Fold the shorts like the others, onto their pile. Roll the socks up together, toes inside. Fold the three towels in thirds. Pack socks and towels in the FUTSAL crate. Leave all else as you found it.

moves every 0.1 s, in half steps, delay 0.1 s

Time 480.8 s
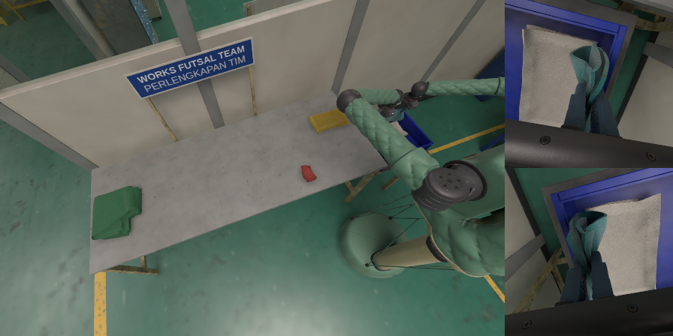C562 R739824523498600506532507405008e848730465 L699823510498600506468494594010e603711448

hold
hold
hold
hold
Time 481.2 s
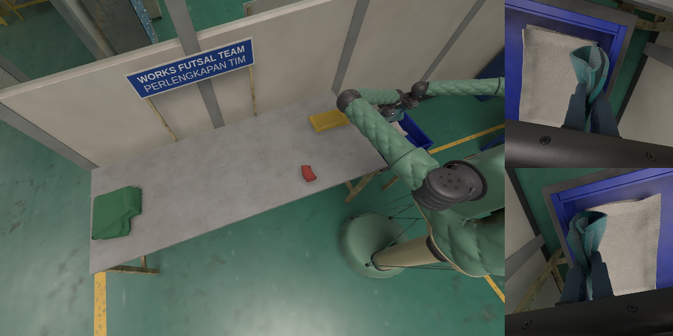C562 R739824523498600506532507405008e848730465 L699823510498600506468494594010e603711448

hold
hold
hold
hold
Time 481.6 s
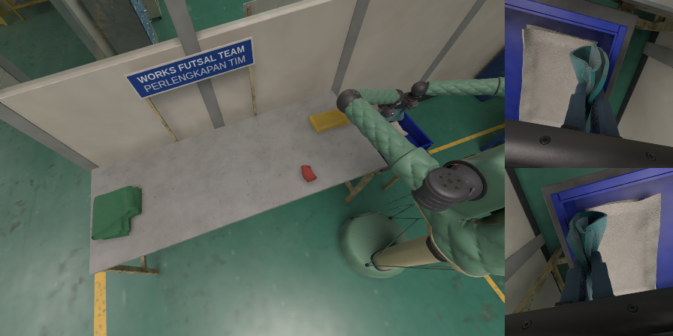C562 R739824523498600506532507405008e848730465 L699823510498600506468494594010e603711448

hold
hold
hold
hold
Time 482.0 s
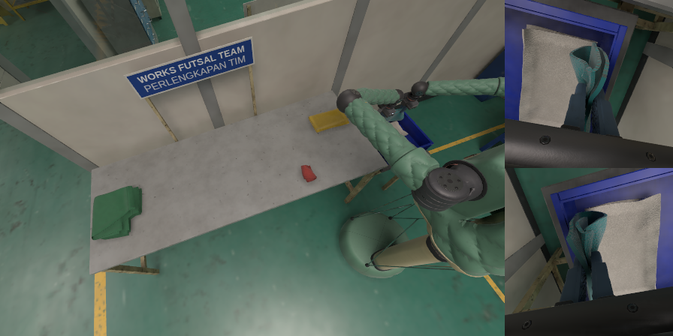C562 R739824523498600506532507405008e848730465 L699823510498600506468494594010e603711448

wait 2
R498504497503500500500 L498506497503500500500
R496512495504500502500 L498514494504500502500
R498522491507500502500 L500524490508500504500
R502524486510500503500 L503526485511500504500e517516505
R506522475510500503500 L506524475511500504500e517514505
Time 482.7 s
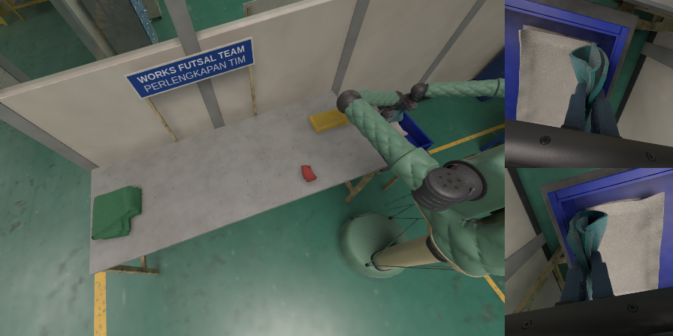C562 R739827523497599509532510406008e849732464 L699827509496599510468490594010e604713448

R508518468510500503500 L508518468510500503500e514510504
R509514467510500503500 L509514467510500503500e512514503
R508516465510498503500 L510516464510500503500e512518503
R509514467510500503500 L509516467508500504500e515518503
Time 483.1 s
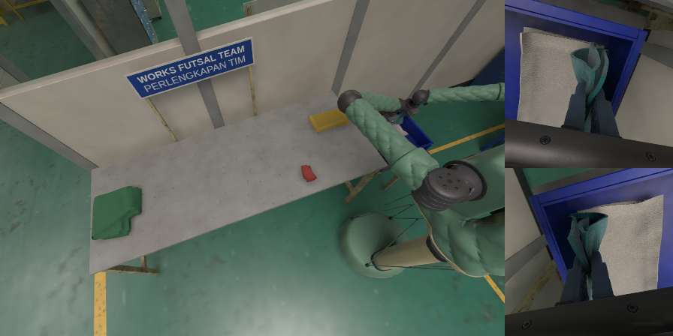C562 R741832517495599516532517407008e853733460 L701832503494598517468482593009e605713448

R509518467508500504500 L508520468507500502500e519520505
R509520470508500504500 L509520467507500502500
R509522470508500504500 L508522468507500502500
R509522470507500502500 L508522471507500502500
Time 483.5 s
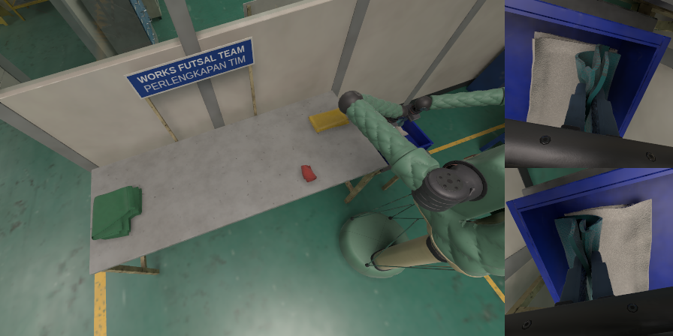C562 R743837510492597521531523408008e857735456 L703837496492597522469477592009e606716448

R509524470507500502500 L508524471507500502500
R508528471507500502500 L508528471507500502500
R507526477507500502500 L507528474507500502500
R507528479506500501500 L507528477
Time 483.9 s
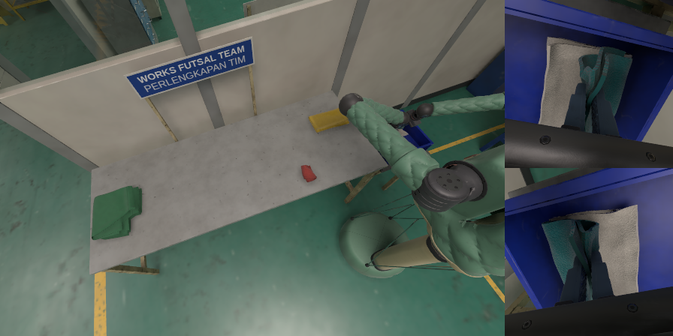C562 R745843504491596526531527409008e859737453 L705843491491596526469472591009e608721448

R507530479506500501500 L505532478504500502500e522528503
R505534481 L503534482504500502500
R505532483503500500500e490514503 L505532483
R503528488 L503526488503500500500
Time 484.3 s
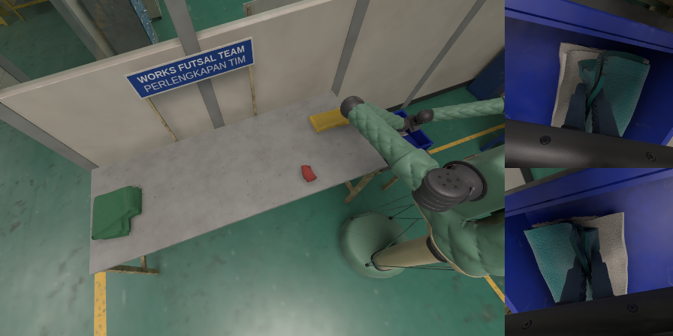C562 R746850501490595528531530410008e859740452 L707850487490595529470470590009e611726448

R501518492503500500500 L501518492
R499508493 L498508494
R499500496
L499498498
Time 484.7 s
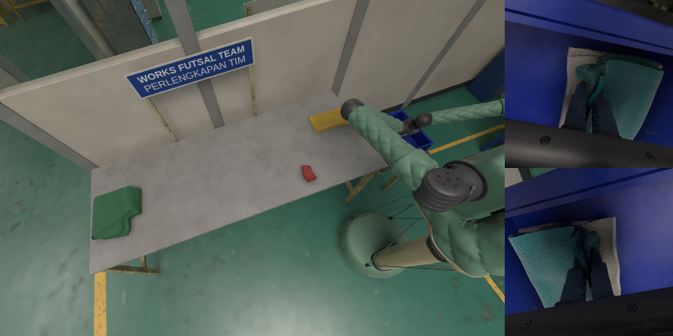C562 R747854499490595529531531410008e858741452 L707854486490595529470469590009e612728448

hold
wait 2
R501490494500500500540 L501492494500498500540
R503486490500500500540 L503488490500498500540
R504484486500500500540 L505486483500500500540
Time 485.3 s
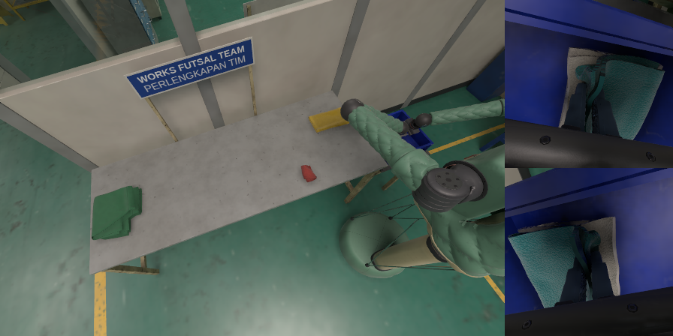C562 R747853499490595529530531410008e859740451 L707853485490595529469469590011e612728448

R507484479500500500540 L505486478500500500530
R507484474502500499522 L507484474
R507482474 L507482474
R507476474499500498500 L508476475e507488505
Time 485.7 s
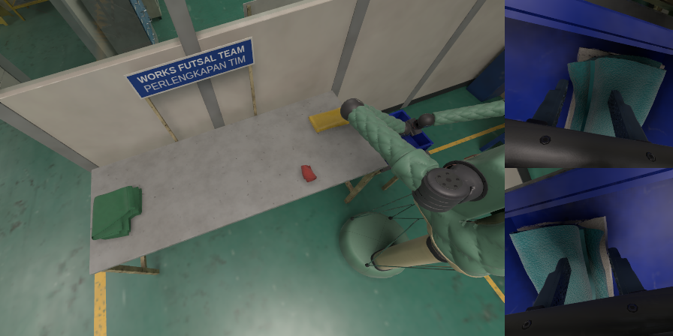C562 R748850495490595529531531410052e862739449 L709851481490595529469469590052e611727448

R505468478497500500500 L507468477497500500500
R502454486494500499500 L502454486493500498500
R498442494490500497500 L498442494492500496500
R493438501489500496500 L494436502492500496500
